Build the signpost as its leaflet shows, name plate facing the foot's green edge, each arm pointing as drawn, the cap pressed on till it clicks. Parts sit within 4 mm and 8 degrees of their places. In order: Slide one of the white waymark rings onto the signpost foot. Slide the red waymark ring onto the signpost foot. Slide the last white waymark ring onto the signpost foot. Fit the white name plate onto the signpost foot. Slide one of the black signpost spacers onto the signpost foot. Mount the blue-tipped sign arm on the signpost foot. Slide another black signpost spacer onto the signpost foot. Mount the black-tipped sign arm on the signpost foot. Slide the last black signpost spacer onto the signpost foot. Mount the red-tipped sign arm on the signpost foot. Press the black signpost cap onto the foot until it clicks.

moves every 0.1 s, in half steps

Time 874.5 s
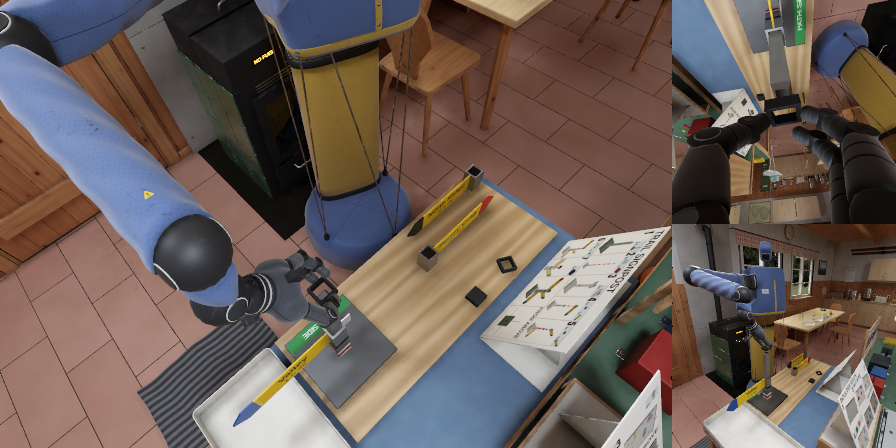C558 R473681332543582537449488585033t500471676i515530678m485522677e368583389

hold
hold
Rt500504499
R497510502501502502500
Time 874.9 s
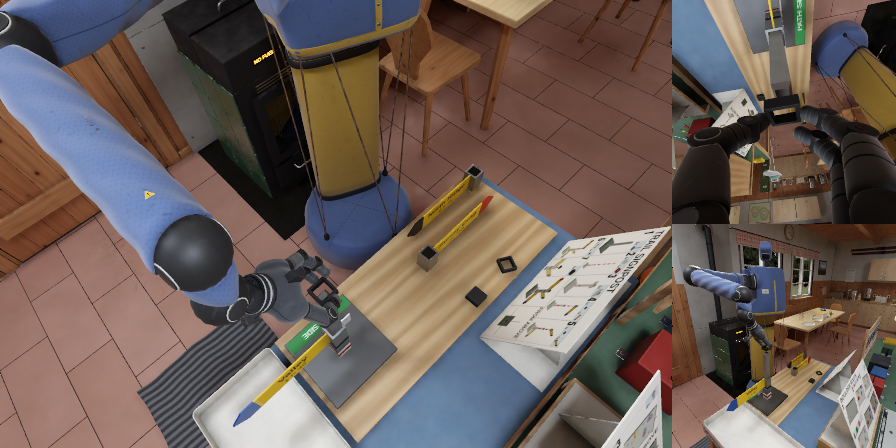C558 R473681332543582537449488585035t500470677i515530678m485524677e369583389

R496528500502502503500
R496536500505500504500
R498532501
R500530500
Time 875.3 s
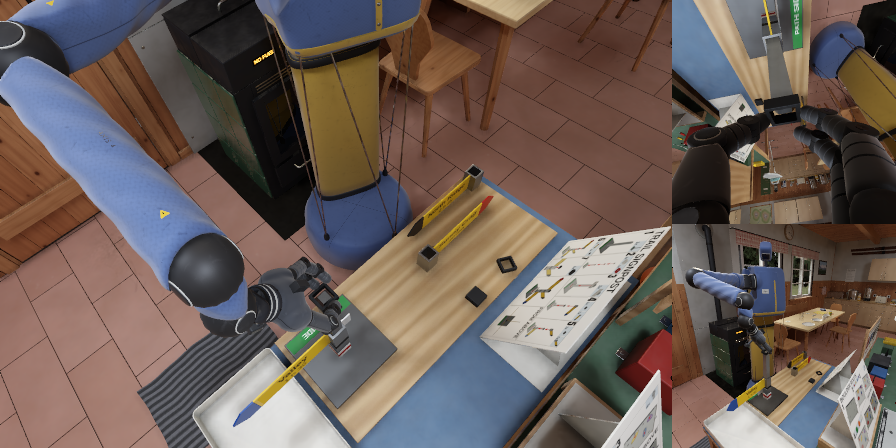C558 R473688331541582539450484585035t500470677i515530678m485524677e372586387

R497534502
R496546505
R497564504
R498578501
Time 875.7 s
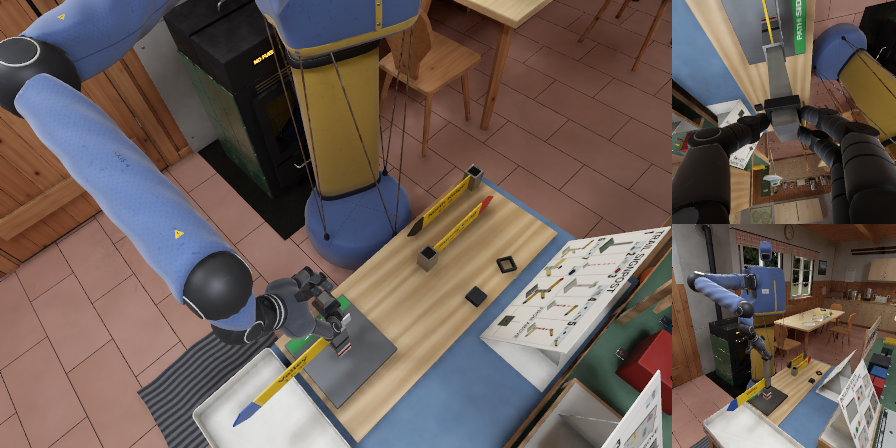C558 R473701332541582539450484585035t500470677i515530678m485525677e373592386

R497586502m500499500e535544485
R497586502497502499500t500506498i500492498m500498499e532544484
R497582502i500491498m500497499
R496580500t500508498i500490498m500496499
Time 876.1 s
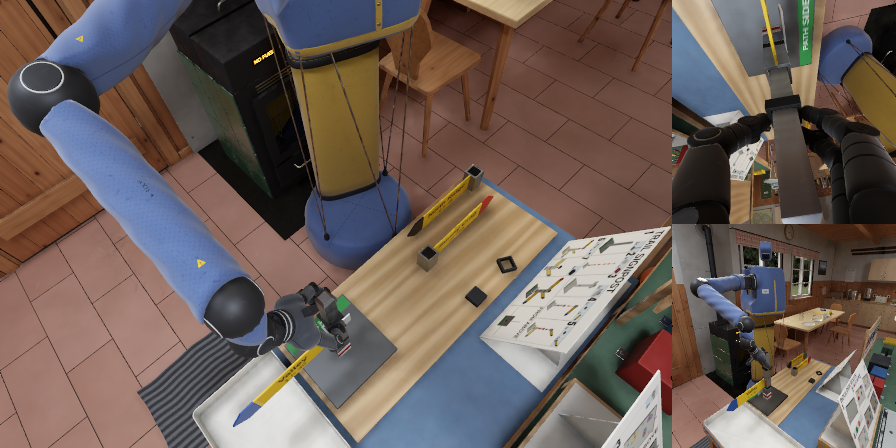C558 R473717331541582539450485585034t500471676i515530678m485525677e376600385

R495582503i500488497
R496564500t500509498m500496499
R496548500
R496528500t500504499i500494499m500498500
